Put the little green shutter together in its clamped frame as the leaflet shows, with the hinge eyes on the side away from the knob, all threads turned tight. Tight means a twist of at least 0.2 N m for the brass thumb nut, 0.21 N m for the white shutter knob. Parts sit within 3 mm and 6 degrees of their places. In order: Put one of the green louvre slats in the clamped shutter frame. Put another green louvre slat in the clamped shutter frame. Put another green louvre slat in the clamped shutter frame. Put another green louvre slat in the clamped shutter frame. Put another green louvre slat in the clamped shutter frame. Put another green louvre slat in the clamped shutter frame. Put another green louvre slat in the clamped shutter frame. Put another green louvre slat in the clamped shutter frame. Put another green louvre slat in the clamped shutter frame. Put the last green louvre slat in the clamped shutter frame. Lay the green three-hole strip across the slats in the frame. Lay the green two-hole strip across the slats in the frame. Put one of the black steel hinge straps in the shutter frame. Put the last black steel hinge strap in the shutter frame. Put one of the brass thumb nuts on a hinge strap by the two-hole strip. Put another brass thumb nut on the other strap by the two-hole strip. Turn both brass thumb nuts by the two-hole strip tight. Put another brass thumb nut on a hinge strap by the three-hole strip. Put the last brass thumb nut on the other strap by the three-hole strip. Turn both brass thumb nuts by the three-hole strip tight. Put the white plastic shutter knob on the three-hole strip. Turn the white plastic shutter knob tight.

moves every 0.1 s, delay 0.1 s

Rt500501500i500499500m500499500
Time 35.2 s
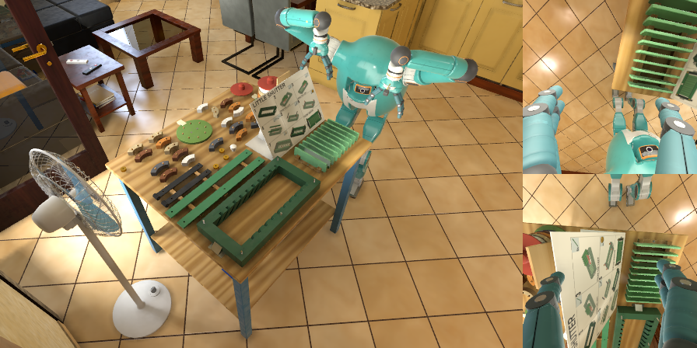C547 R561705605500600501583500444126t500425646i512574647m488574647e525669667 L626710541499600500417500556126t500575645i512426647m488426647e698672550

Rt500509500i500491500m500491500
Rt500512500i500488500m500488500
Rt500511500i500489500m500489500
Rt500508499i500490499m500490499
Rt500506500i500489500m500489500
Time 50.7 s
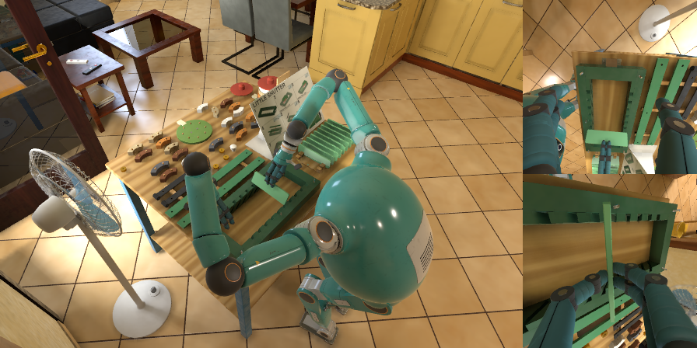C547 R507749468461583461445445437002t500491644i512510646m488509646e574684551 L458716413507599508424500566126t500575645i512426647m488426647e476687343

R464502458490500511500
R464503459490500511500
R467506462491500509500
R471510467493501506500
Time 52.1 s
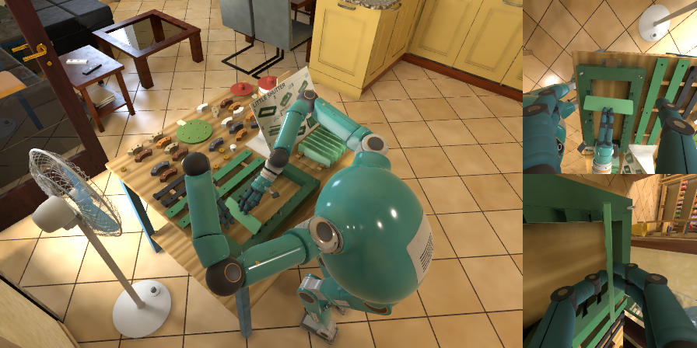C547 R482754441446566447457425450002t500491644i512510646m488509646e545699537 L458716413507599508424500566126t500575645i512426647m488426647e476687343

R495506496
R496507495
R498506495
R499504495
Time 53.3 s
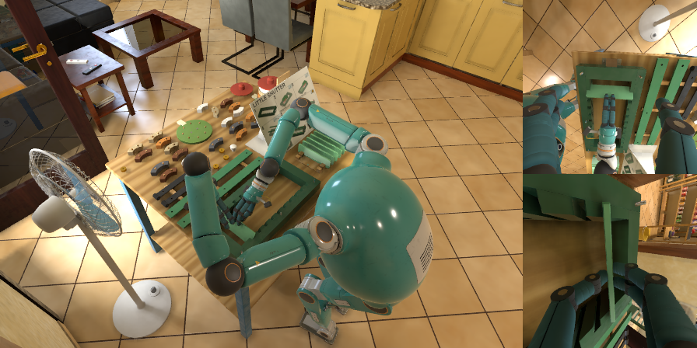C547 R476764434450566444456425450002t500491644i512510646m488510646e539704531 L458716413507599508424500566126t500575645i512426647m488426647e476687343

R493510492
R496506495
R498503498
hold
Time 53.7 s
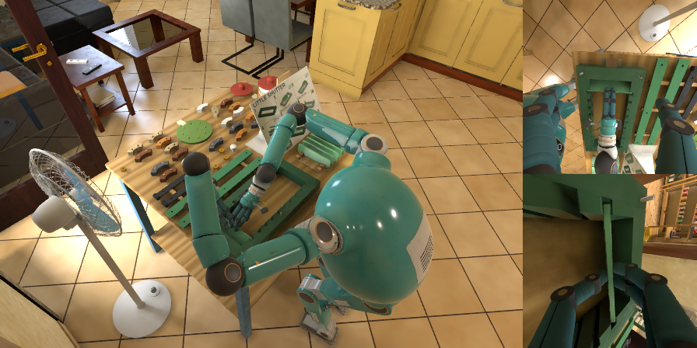C547 R473768431450567444456425450002t500491644i512510646m488510646e535708527 L458716413507599508424500566126t500575645i512426647m488426647e476687343

hold
hold
Rt500523487i500479489m500480490
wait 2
Rt500512494i500489495m500490495
R500500500500499500500t500501500i500500501m500499500
Rt500499500i500501500m500501500
R500499501t500498500i500503500m500503500
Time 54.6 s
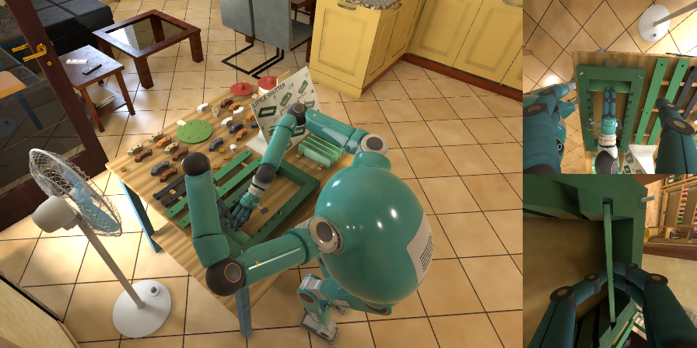C547 R473768431451566444457425449004t500489645i512511647m488511646e535708527 L458716413507599508424500566126t500575645i512426647m488426647e476687343

R503495504t500497499
R507490508e507490508
R513480515i500501500e514481515
R519473522t500499501i500502500m500501500e522472520
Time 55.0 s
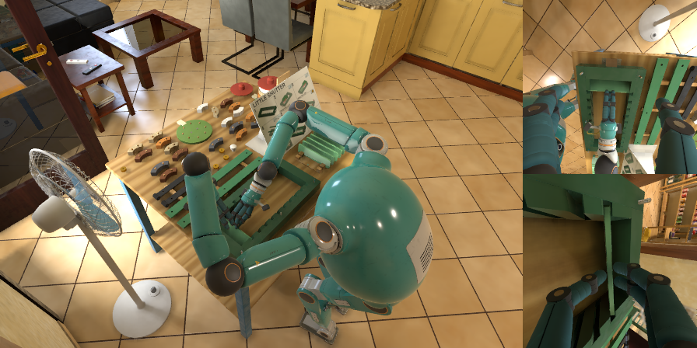C547 R475765434451566444457425449010t500486644i512513646m488513646e537706529 L458716413507599508424500566126t500575645i512426647m488426647e476687343

R526475529503500498500t500498501m500502500e528469523
R531483534506500495500e531470522
R533490538507500493500e534472521
R535496541509500492500
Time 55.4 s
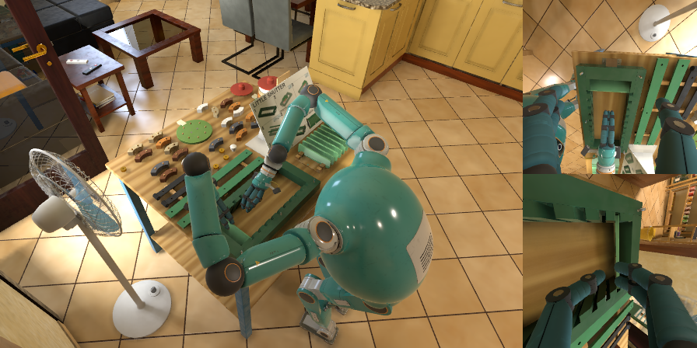C547 R487755447453571448454430446013t500485645i512515646m488514646e548693538 L458716413507599508424500566126t500575645i512426647m488426647e476687343

R537499542510500491500
R537498542510500491500
R536499542509500491500e539489518
R536499542509500491500
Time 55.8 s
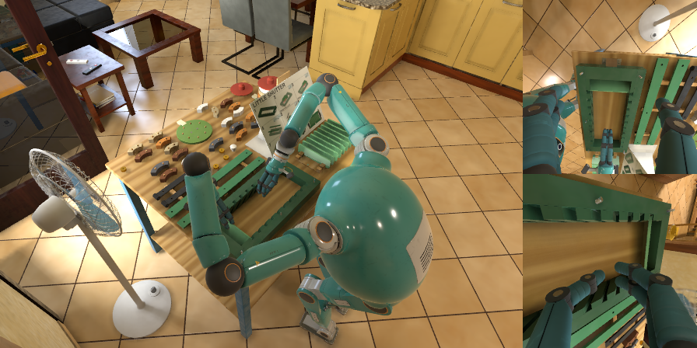C547 R503754465462583458446444438013t500484645i512515646m488515646e564686548 L458716413507599508424500566126t500575645i512426647m488426647e476687343

R536498542510499491500
R537499542510499491500
R537499542510500491500e540497510
R536499542510500491500e540497508
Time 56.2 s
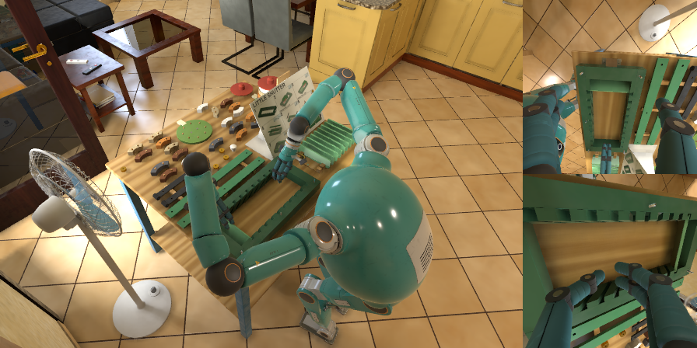C547 R519754484473591470440460431013t500484645i512515646m488515646e582684554 L458716413507599508424500566126t500575645i512426647m488426647e476687343

R536498542510500491500e539500506
R536499543510500491500e539503505
R536499543510500492500e539506503
R536499543510500491500e538507502
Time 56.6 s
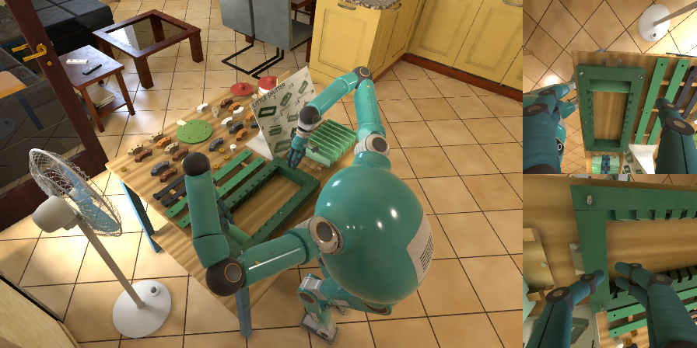C547 R535753502485597483436477427014t500484645i512515646m488515646e600684557 L458716413507599508424500566126t500575645i512426647m488426647e476687343

R536499543510500491500
R535499542510500491500
R533504539508500493500
R529508534506500495500
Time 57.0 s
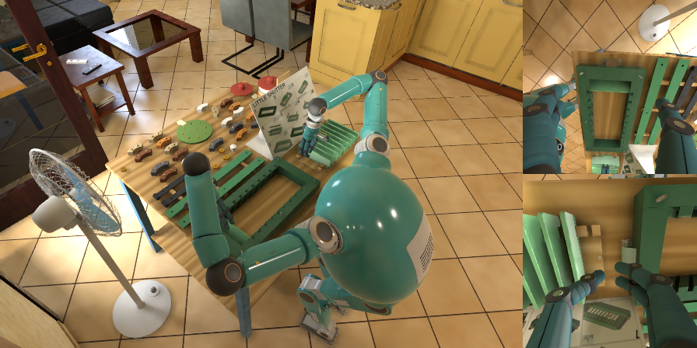C547 R551753520496600496435494425014t500484645i512515646m488515646e617688558 L458716413507599508424500566126t500575645i512426647m488426647e476687343

R521510525
R512509515
R505505507501500499500
R502502502
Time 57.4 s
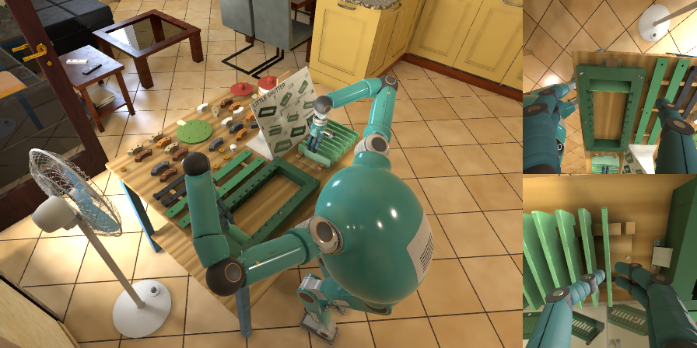C547 R559756530499600499434499424014t500484645i512515646m488515646e629694556 L458716413507599508424500566126t500575645i512426647m488426647e476687343

hold
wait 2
R499503500
R499507500
R500512500
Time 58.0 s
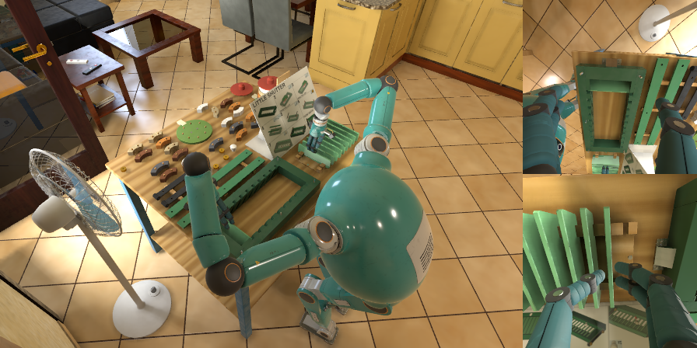C547 R559757530500600500434500424014t500484645i512515646m488515646e629694556 L458716413507599508424500566126t500575645i512426647m488426647e476687343

R500514501
R500512500
R500508500t500504500i500496500m500497500
R500504500500499500500i500495500m500496500
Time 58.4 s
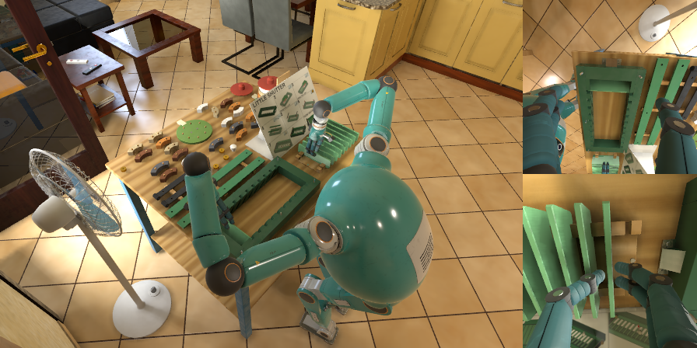C547 R559762530500600500434500424014t500484645i512515646m488515646e628695557 L458716413507599508424500566126t500575645i512426647m488426647e476687343

Rt500505500
Rt500505500i500495500m500496500
Rt500499500i500499500m500496500
Rt500501499m500501500
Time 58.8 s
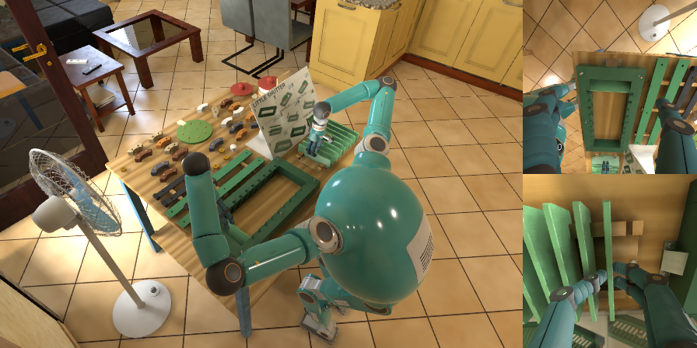C547 R559763530500600500435500424006t500489646i512511647m488511646e628695557 L458716413507599508424500566126t500575645i512426647m488426647e476687343

Rt500511495i500491496m500494497
Rt500522489i500484492m500487493
Rt500527484i500479489m500480490
R500499500t500525486
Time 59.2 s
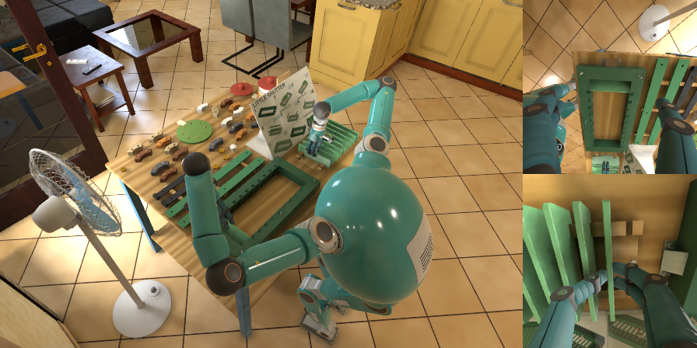C547 R559763530500600500435500424003t500490645i512510646m488510646e628695557 L458716413507599508424500566126t500575645i512426647m488426647e476687343

R500493500t500524486
R500485500
R497473497
R493465492499500500500
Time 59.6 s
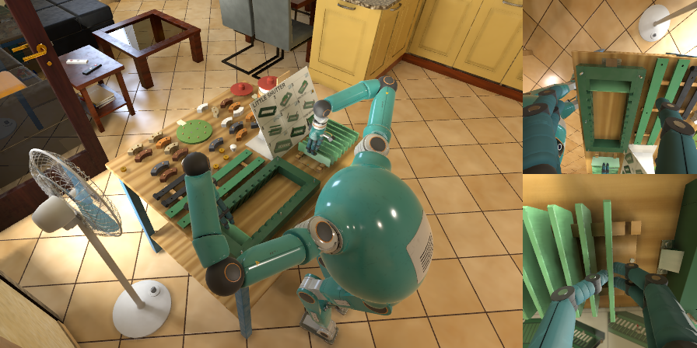C547 R559760530500600500435500424002t500491644i512510646m488510646e629694557 L458716413507599508424500566126t500575645i512426647m488426647e476687343

R485469482497500502500
R477479473495501505500e478485501
R470490465493501507500e473483501
R466498461491500509500
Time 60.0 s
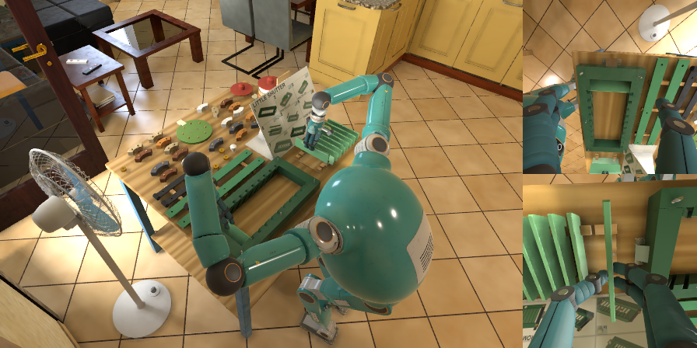C547 R553748523496600496435494424002t500491644i512510646m488510646e623690557 L458716413507599508424500566126t500575645i512426647m488426647e476687343

R465502459490500510500
R465503459489500510500
R465503459489500510500
R465502459489501510500e467494498
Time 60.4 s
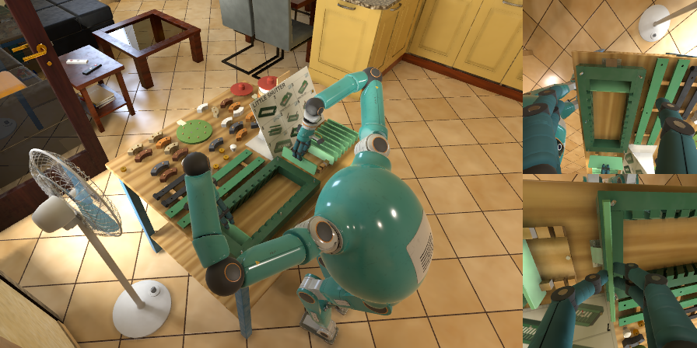C547 R537748505483597483436476427002t500491644i512510646m488510646e609685558 L458716413507599508424500566126t500575645i512426647m488426647e476687343

R465502459489501511500e466495496
R464502459490500511500e464495495
R464503459490500511500
R464503459489501510500
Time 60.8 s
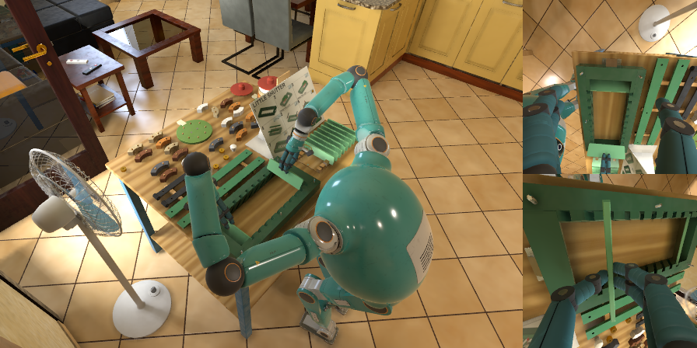C547 R522748487469590469441456432002t500491644i512510646m488510646e593682556 L458716413507599508424500566126t500575645i512426647m488426647e476687343

R464503459489501510500
R464503459489500511500e459505488
R464503459489500511500
R466503459490500510500 L500500500
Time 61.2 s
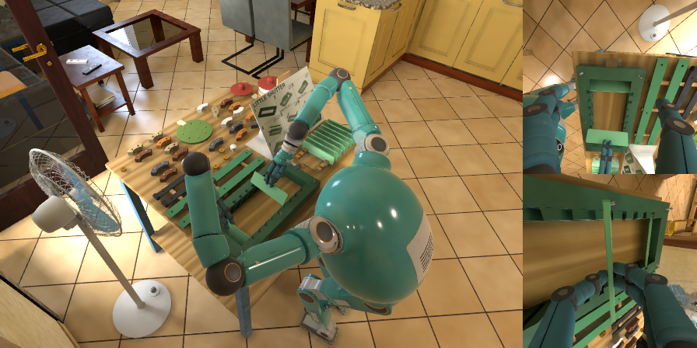C547 R506749469456579457448438441002t500491644i512510646m488510646e575683551 L458716413507599508424500566126t500575645i512426647m488426647e476687343

R468506462492501509500
R471509467493501507500
R478510477
R487509487
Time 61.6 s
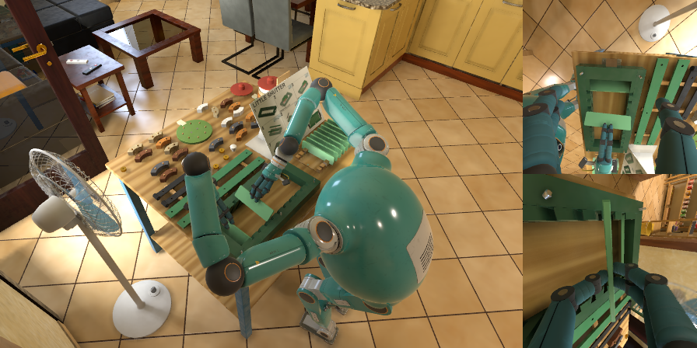C547 R492752452447567448456426449002t500491644i512510646m488510646e557691545 L458716413507599508424500566126t500575645i512426647m488426647e476687343

R494505494
hold
hold
hold
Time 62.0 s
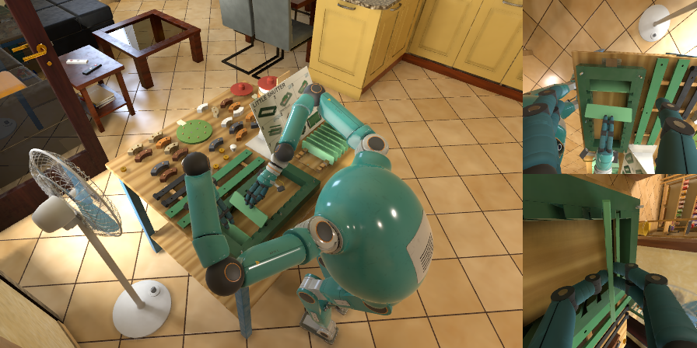C547 R488754448446566448456425450002t500491644i512510646m488510646e552695543 L458716413507599508424500566126t500575645i512426647m488426647e476687343

hold
R499502499
R498504498
R497506496
R496507495
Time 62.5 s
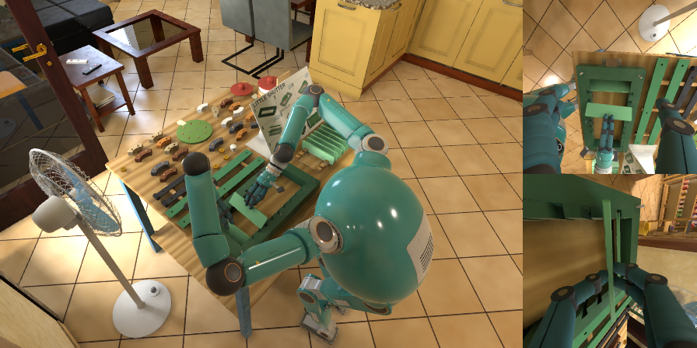C547 R487755448446566448456425450002t500491644i512510646m488510646e552696543 L458716413507599508424500566126t500575645i512426647m488426647e476687343

R497506495e494504496
R499504495e495500495
R498504495e495502496
R496505495
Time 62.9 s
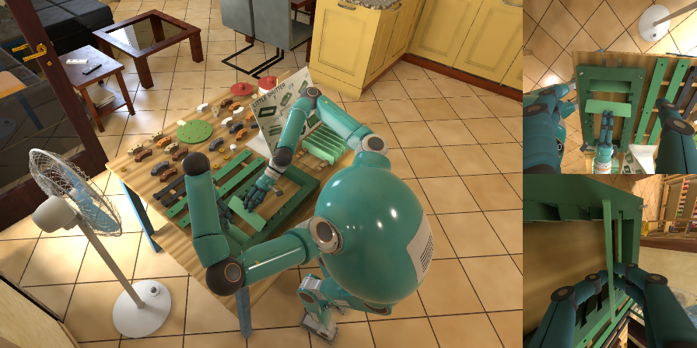C547 R486758446446566448457425450002t500491644i512510646m488510646e549698541 L458716413507599508424500566126t500575645i512426647m488426647e476687343

R495507496499498499500
R493508496498497498500t500523487i500479489
R491510494498497498500
R490512492499498499500
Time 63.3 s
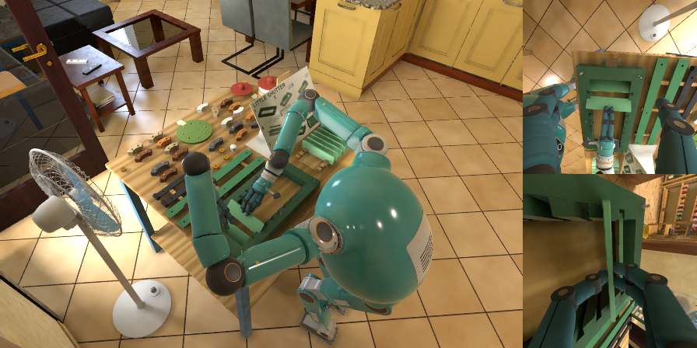C547 R484761444449566445457425450002t500491644i512510646m488510646e547699539 L458716413507599508424500566126t500575645i512426647m488426647e476687343

R491513490
R491513491
R493510493500500500500
R496507495
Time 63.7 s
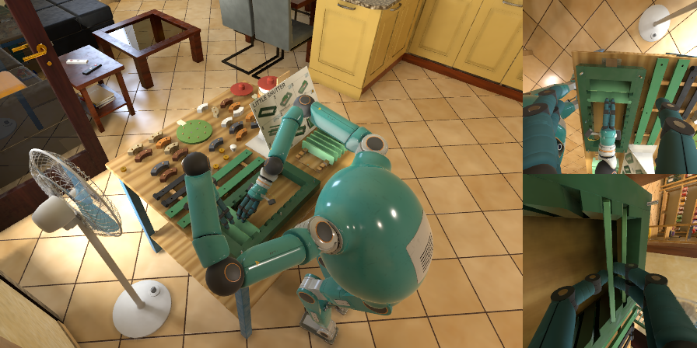C547 R480767440450566444457425450002t500491644i512510646m488510646e542703535 L458716413507599508424500566126t500575645i512426647m488426647e476687343

R498503498
hold
R500500500
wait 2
Rt500512494i500489495m500490495
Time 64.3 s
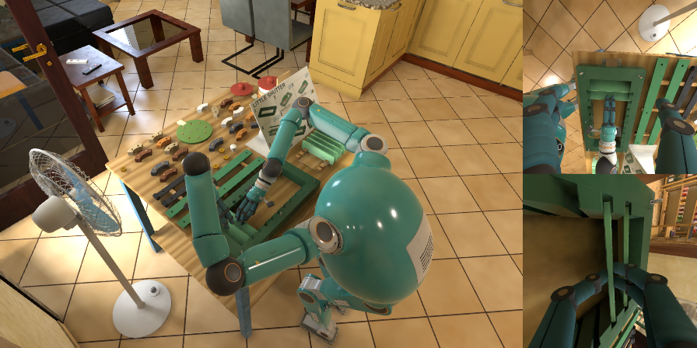C547 R479768439450566444457425450003t500490645i512511646m488511646e541705534 L458716413507599508424500566126t500575645i512426647m488426647e476687343

Rt500501500i500499500m500499500
Rt500499500i500501500m500501500
Rt500498500i500503500m500503500
R503496504t500498499
R507490508
R513480515m500501500
R519473522500500499500t500498500i500501500e525469516
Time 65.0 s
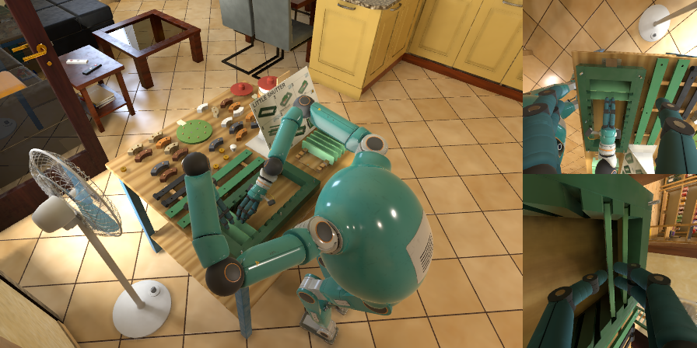C547 R480766440450566444457425450009t500488644i512513647m488513646e542703536 L458716413507599508424500566126t500575645i512426647m488426647e476687343

R525475528503500497500t500497501
R530482533505500495500i500501500m500501501
R533490537507499494500t500498501i500501500
R535496540509499492500
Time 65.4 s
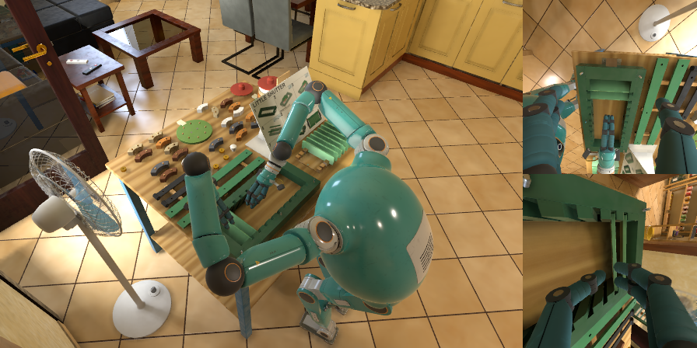C547 R491756452452570447454428447012t500485645i512514647m488514646e555690543 L458716413507599508424500566126t500575645i512426647m488426647e476687343

R536498542510500491500e540483515
R536499542510500491500e541488515
R536499541510500491500e541494515
R537499541510500491500e542496513
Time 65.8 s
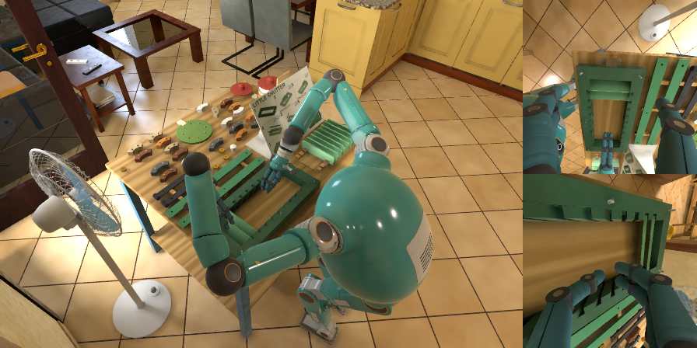C547 R506754470461581457447442439013t500484645i512515647m488515647e573682551 L458716413507599508424500566126t500575645i512426647m488426647e476687343

R536499542510499491500e543498512
R536499542510499491500e542502510
R536499542510500491500e540504507
R536499542510500491500e541505506
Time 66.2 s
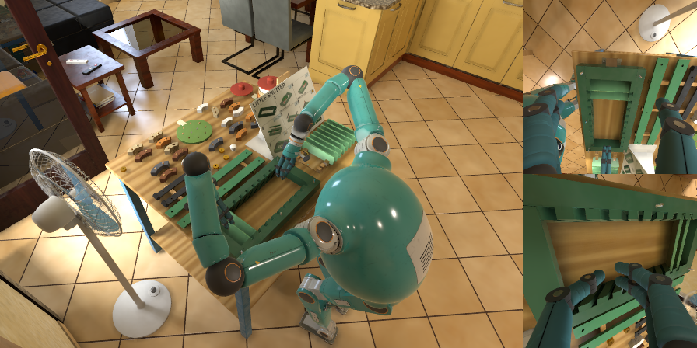C547 R523754488472591468441457431013t500484645i512515647m488515647e592682556 L458716413507599508424500566126t500575645i512426647m488426647e476687343

R536499542510500491500e539506503
R536499542510500491500e539508502
R536499542510500491500e537510500
R536499542510500491500e536511499
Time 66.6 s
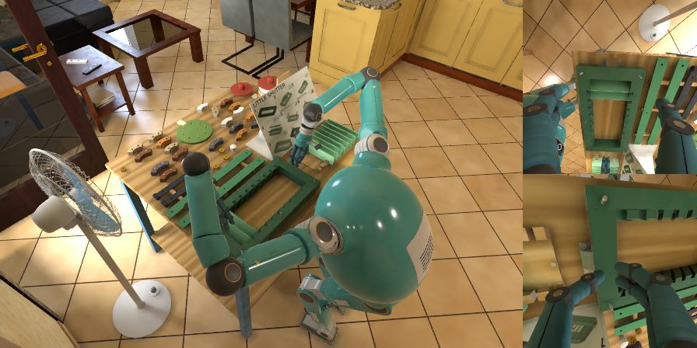C547 R539753506483597481437475427013t500484645i512515647m488515647e610685558 L458716413507599508424500566126t500575645i512426647m488426647e476687343

R536499542510500491500
R535500542510500491500
R533504539508500493500
R528508534506500495500
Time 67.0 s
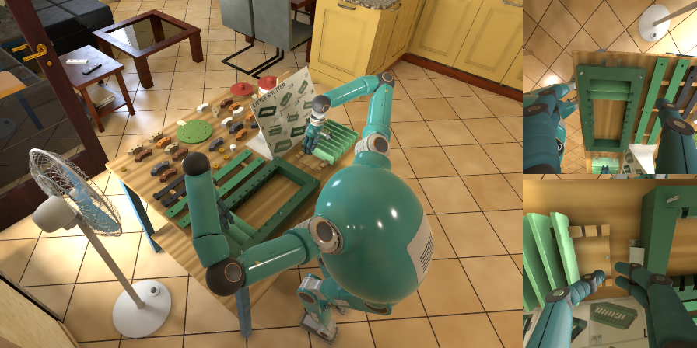C547 R555753524495600494435492425013t500484645i512515647m488515647e626691556 L458716413507599508424500566126t500575645i512426647m488426647e476687343

R520510525504500497500
R512509516
R506505507
R502502502
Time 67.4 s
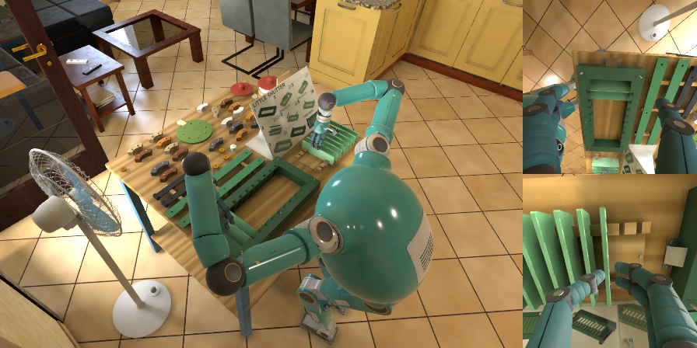C547 R564756535499600499435499424013t500484645i512515647m488515647e637697554 L458716413507599508424500566126t500575645i512426647m488426647e476687343

hold
hold
hold
R500503500
R500507500
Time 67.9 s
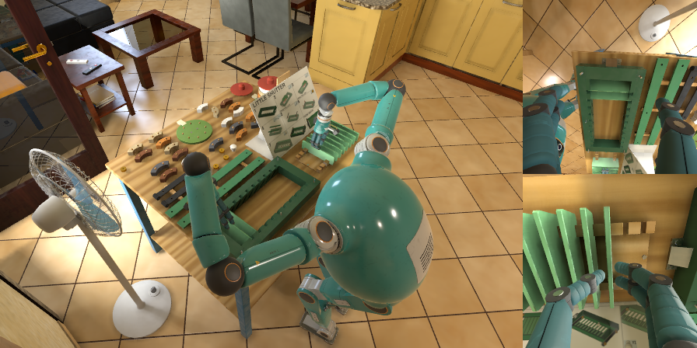C547 R565757536500600500435500424013t500484645i512515647m488515647e637697554 L458716413507599508424500566126t500575645i512426647m488426647e476687343

R499512500
R499514500
R500512500
R500508500t500504500i500496500m500495500
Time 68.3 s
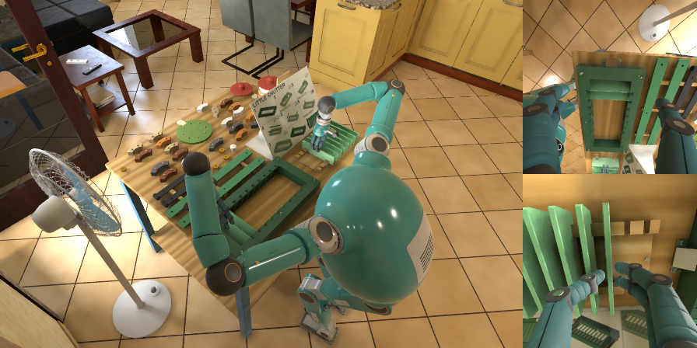C547 R564762536500600500435500424013t500484645i512515647m488515647e637697554 L458716413507599508424500566126t500575645i512426647m488426647e476687343

R500504500t500505500i500495500
R500501500500499500500t500505500i500495500m500494500
Rt500505500i500495500m500494500
Rt500501499i500499499m500498499
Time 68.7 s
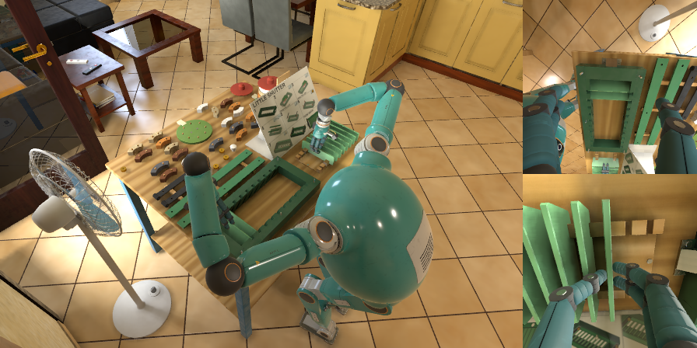C547 R564764536500600500435500424006t500488646i512511647m488511647e636697554 L458716413507599508424500566126t500575645i512426647m488426647e476687343

R500500500500501500500t500511495i500492496m500492496
Rt500520489i500485493m500484492
Rt500526484i500480490m500479489
Rt500525485
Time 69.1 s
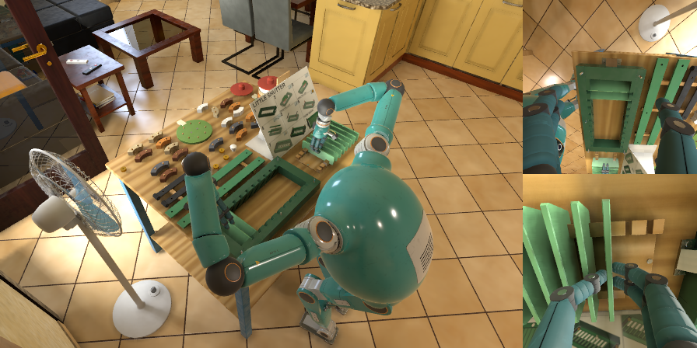C547 R564764536500600500435500424003t500490645i512510646m488509647e636697554 L458716413507599508424500566126t500575645i512426647m488426647e476687343

R500499500
R500493500t500524486
R500485500
R498474497
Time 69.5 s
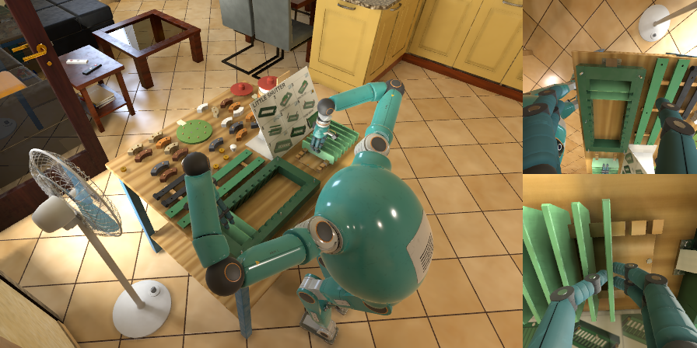C547 R564763536500600500435500424002t500490644i512509646m488509646e636697554 L458716413507599508424500566126t500575645i512426647m488426647e476687343

R494466492
R485469483498500502500
R477478474495500505500
R471489467492500507500
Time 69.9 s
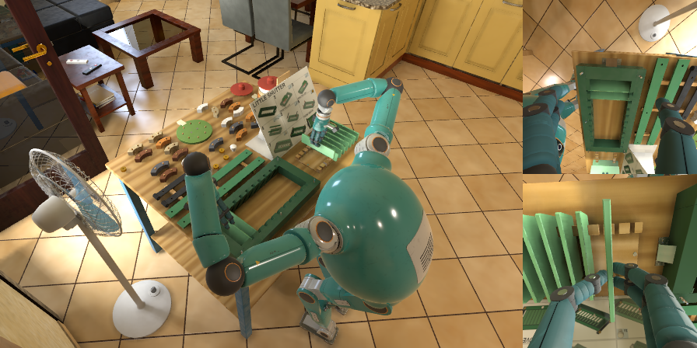C547 R561750532498600499435498424002t500490644i512509646m488509646e633694555 L458716413507599508424500566126t500575645i512426647m488426647e476687343

R468498462490500509500
R466502459490500510500
R465502459490500510500e471488503
R465502460489500510500e471488501
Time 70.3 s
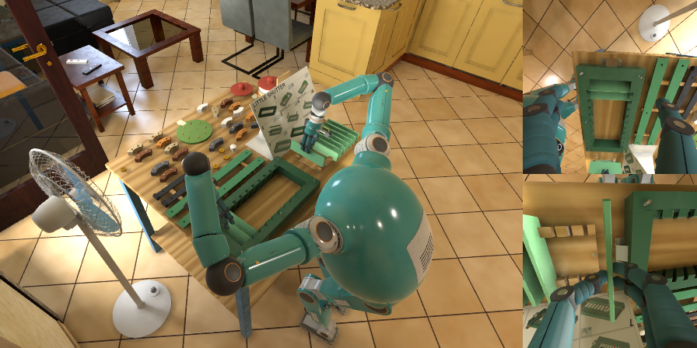C547 R547748516486598486436481426002t500490644i512509646m488509646e622690557 L458716413507599508424500566126t500575645i512426647m488426647e476687343

R465502460489501510500
R465503460489501510500
R465503459489500511500
R465503459490500511500
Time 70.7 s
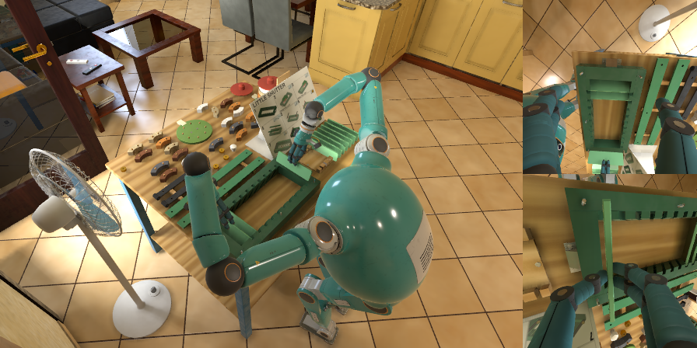C547 R531748498473592472439461431002t500490644i512509646m488509646e607685558 L458716413507599508424500566126t500575645i512426647m488426647e476687343

R465503460490500511500e461496496
R464502460489501511500e459497493
R464502460489501510500e458500493
R465503460490500510500e455505490
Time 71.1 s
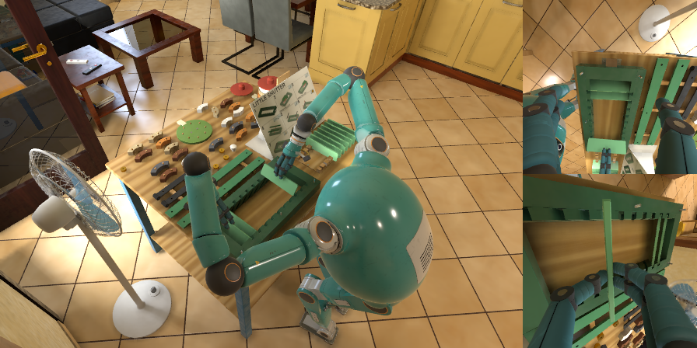C547 R516749480459582460446442438002t500490644i512509646m488509646e590683556 L458716413507599508424500566126t500575645i512426647m488426647e476687343

R466504460490500510500e455510489
R468506463491500509500e457516489
R472509467493500507500
R479510477
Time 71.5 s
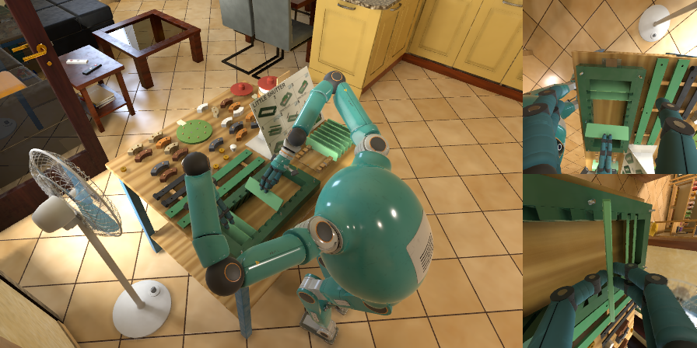C547 R501751463449569449455428447002t500490644i512509646m488509646e570687551 L458716413507599508424500566126t500575645i512426647m488426647e476687343

R487508487
R494504494
hold
hold
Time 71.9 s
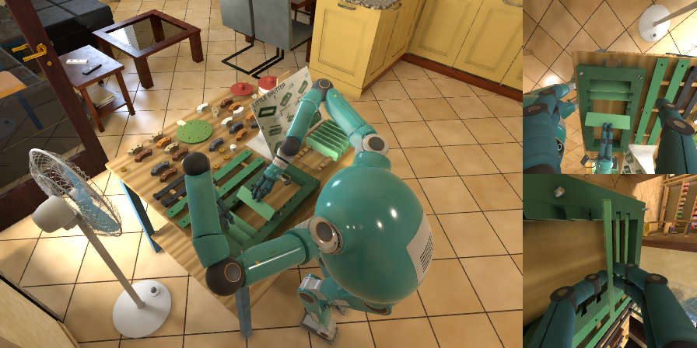C547 R494754455447566447457425450002t500490644i512509646m488509646e561693548 L458716413507599508424500566126t500575645i512426647m488426647e476687343

hold
hold
R499503499500501501500
R497506497501501502500
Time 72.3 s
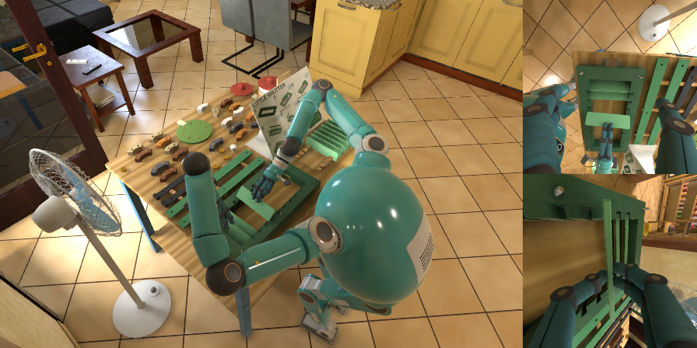C547 R494754455446566447457425450002t500490644i512509646m488509646e561693548 L458716413507599508424500566126t500575645i512426647m488426647e476687343

R496507496
R495507495
R497506495
R499505495
